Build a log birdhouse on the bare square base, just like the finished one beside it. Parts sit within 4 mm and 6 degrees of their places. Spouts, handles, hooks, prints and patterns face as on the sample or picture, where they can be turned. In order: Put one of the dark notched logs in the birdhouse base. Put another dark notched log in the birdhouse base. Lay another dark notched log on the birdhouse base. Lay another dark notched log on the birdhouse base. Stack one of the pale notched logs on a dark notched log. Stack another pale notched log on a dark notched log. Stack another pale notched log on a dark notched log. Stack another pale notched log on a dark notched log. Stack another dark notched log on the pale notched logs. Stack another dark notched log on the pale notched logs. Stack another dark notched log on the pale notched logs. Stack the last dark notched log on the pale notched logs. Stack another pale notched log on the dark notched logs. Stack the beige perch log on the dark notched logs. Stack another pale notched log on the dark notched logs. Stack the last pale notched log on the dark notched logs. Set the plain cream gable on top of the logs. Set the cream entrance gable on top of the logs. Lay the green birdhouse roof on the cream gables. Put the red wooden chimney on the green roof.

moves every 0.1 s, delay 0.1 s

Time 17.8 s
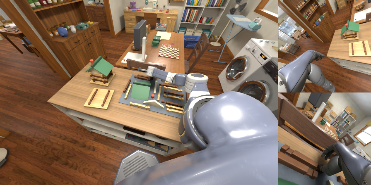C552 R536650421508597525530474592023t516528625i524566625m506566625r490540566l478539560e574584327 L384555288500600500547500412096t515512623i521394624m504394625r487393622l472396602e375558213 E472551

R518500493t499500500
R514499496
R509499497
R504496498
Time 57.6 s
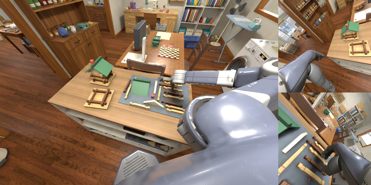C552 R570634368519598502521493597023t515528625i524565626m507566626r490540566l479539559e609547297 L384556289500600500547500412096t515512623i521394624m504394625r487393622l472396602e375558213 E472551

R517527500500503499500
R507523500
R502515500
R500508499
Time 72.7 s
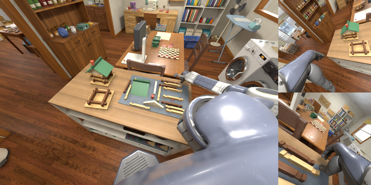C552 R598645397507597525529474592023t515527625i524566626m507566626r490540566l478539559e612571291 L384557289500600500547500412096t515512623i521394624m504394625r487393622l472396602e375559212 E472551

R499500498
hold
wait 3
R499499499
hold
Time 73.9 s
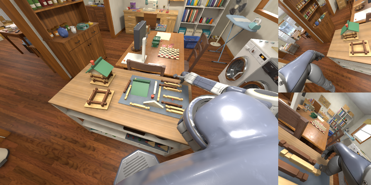C552 R597646396508597525529474592023t515527625i524566626m507566626r490540566l478539559e612573291 L384557289500600500547500412096t515512623i521394624m504394625r487393622l472396602e375559212 E472551

R498509500
R499511499
R500510499
R500508499
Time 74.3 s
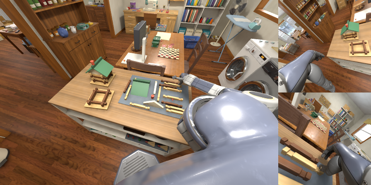C552 R597650397508597525529474592023t515527625i524566626m507566626r490540566l478539559e611576291 L384557289500600500547500412096t515512623i521394624m504394625r487393622l472396602e375559212 E472551

R500505499
R501502499
R503500498
R507500496
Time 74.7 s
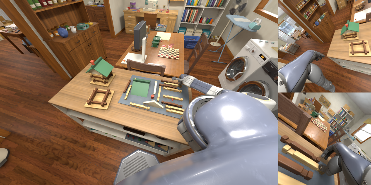C552 R597652397508597525529474592023t515527625i524566626m507566626r490540566l478539559e610579291 L384557289500600500547500412096t515512623i521394624m504394625r487393622l472396602e375559212 E472551

R514499494
R519499493
R521499493
R520499494
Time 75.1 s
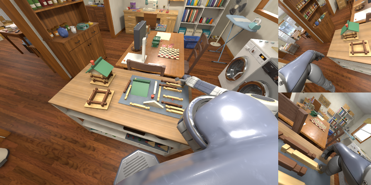C552 R603652395508597525529474592023t516528625i524566626m507566626r490540566l478539559e611577289 L384557289500600500547500412096t515512623i521394624m504394625r487393622l472396602e375559212 E472551

R515499495
R509499496
R504496497
R500493498499500500500
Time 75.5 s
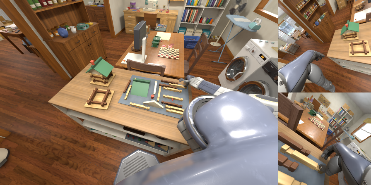C552 R609652393508597525529474592023t516528625i524566626m507566626r490540566l478539559e613575287 L384557289500600500547500412096t515512623i521394624m504394625r487393622l472396602e375559212 E472551

R489492499495500501500e500474514
R479492498491500503500e496462524
R476493497488500504500
R478494497488500503500
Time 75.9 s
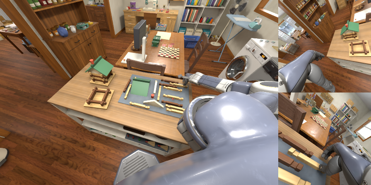C552 R603647392504599516529484594023t516528625i524566626m507566626r490540566l478539559e612564292 L384555289500600500547500412096t515512623i521394624m504394625r487393622l472396602e375558213 E472551

R486497497493500502500
hold
hold
hold
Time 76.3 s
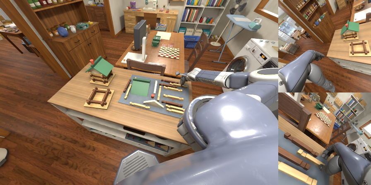C552 R598647391502600507530493595023t516528625i524566626m507566626r490540566l478539559e609556298 L384555289500600500547500412096t515512623i521394624m504394625r487393622l472396602e375558213 E472551

R500502499500499500500
R499506498
R499509498500499500500
R500511498500499500500
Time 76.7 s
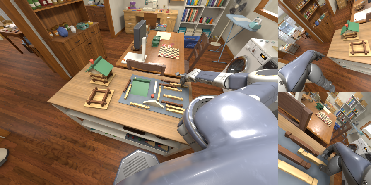C552 R598649391502600507528493596023t516528625i524566626m507566626r490540566l478539559e609557299 L384555289500600500547500412096t515512623i521394624m504394625r487393622l472396602e375558213 E472551

R500510498
R500508499
R500505499
R500503499
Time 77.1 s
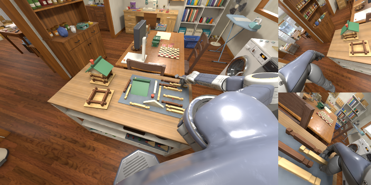C552 R598653391502600506528493596023t516528625i524566626m507566626r490540566l478539559e609560299 L384555289500600500547500412096t515512623i521394624m504394625r487393622l472396602e375558213 E472551

hold
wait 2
Rt499506500i500494500m500494500
hold
Rt500506500i500494500m500494500
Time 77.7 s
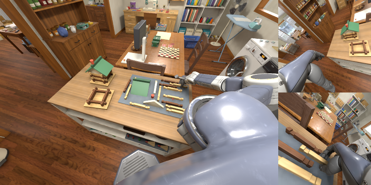C552 R598654391502600507528493596020t515529625i524564626m507564626r490540566l478539559e609561299 L384555289500600500547500412096t515512623i521394624m504394625r487393622l472396602e375558213 E472551

Rt500501500i500494500m500494500
Rt501506498i499497499m499497498
Rt501513496i499495498m499495497r500500497l501501498
Rt502519493i499494497m499494496
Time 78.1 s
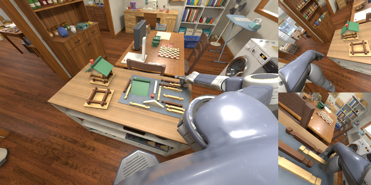C552 R598654391502600507528493596013t515531625i524559626m507559626r490540566l478539559e609561299 L384555289500600500547500412096t515512623i521394624m504394625r487393622l472396602e375558213 E472551

Rt502517494i499493497r500500497l501500497
R500496499t502517495i498492497m500492497r500500497l500500498
R500490499t501516495i498491497r500500497l500500498
R499479499r500500497l500500498
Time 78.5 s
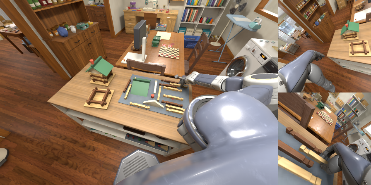C552 R598653391502600507528493596011t515534624i524560625m506560625r490540562l479540556e609561299 L384555289500600500547500412096t515512623i521394624m504394625r487393622l472396602e375558213 E472551

R498468499e500475498
R494462498m499491496r500501497l500501498e499469497
R488462497e497470498
R481465497l500501498
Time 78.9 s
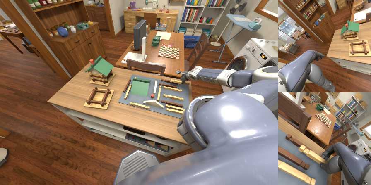C552 R597641391502600507528493596011t515534624i524560625m506560626r490540559l479540554e609551297 L384555289500600500547500412096t515512623i521394624m504394625r487393622l472396602e375557213 E472551

R474468496500499500500r499501498l500501498
R467471495
R461475495499499500500
R456480495r500502499e495497508
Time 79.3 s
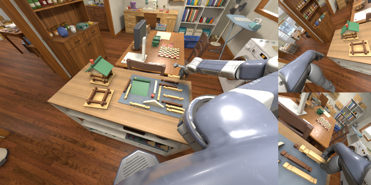C552 R588628390502600507527493596011t515534624i524560625m506560626r490541557l478541552e608541297 L384555289500600500547500412096t515512623i521394624m504394625r487393622l472396602e375557213 E472551

R451484494500499500500e494503512
R449487493500498500500e493509516
R448490493e490509520
R447494493500499501500e484505525
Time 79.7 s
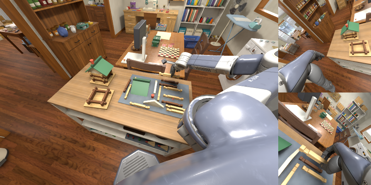C552 R565619387502600506525493597011t515534624i524560625m506560626r490543556l478542551e605542302 L384555289500600500547500412096t515512623i521394624m504394625r487393622l472396602e375557213 E472551

R446496494e478502529
R447498493500498500500e476502529
R447499493e472503530
R447499493500499500500e468503530
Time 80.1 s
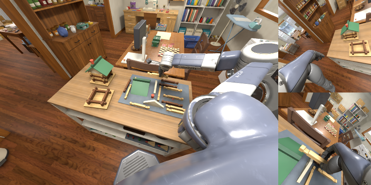C552 R544618385502600506524493597011t515534624i524560625m506560626r490543556l478542551e597543313 L384555289500600500547500412096t515512623i521394624m504394625r487393622l472396602e375557213 E472551

R447499493499499500500e465504529
R447499493499498500500e463505527
R447499493e460505525
R447500493500499501500e456507523
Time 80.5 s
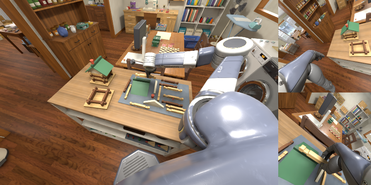C552 R518618383502600506521494598011t515534624i524560625m506560626r490543556l478542551e582545326 L384555288500600500547500412096t515512623i521394624m504394625r487393622l472396602e375557213 E472551

R447499493e454507520
R447499494501498500500e452507517
R447499493e452506513
R448499493500499500500e452506509
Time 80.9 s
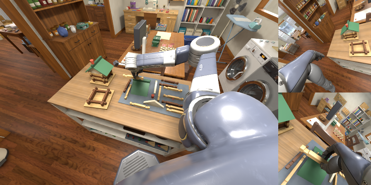C552 R494618380501600506520494598011t515534624i524560625m506560626r490543556l478542551e563547335 L384555288500600500547500412096t515512623i521394624m504394625r487393622l472396602e375557213 E472551

R448499493500499501500e451508506
R447500493500498501500e449510503
R448501494e449509499
R448502494500499500500e448508494
